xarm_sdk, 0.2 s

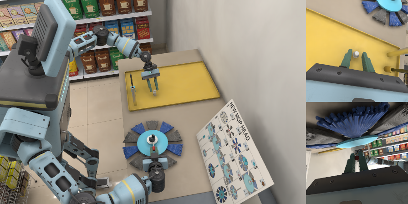R 510 -179 69, 0 94 -35, -100 0 0, 13. L 549 271 55, 15 -66 -74, -97 -24 2, 30. Base. Camera 507 -802 1073, 2 69 -73, 100 -8 -5
right.set_servo_cartesian([510.2, -179.0, 69.4, 179.7, 69.6, -90.5])
right.set_gripper_position(97)
left.set_servo_cartesian([549.4, 270.7, 54.9, 178.7, -42.5, -75.2])
left.set_gripper_position(234)
base.move(0.0, 0.0, 0.0)

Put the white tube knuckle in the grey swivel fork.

right.set_servo_cartesian([510.1, -178.9, 69.6, 179.7, 69.6, -90.5])
right.set_gripper_position(56)
left.set_servo_cartesian([549.8, 269.0, 58.2, 178.6, -34.5, -74.1])
base.move(0.0, -0.1, 0.0)
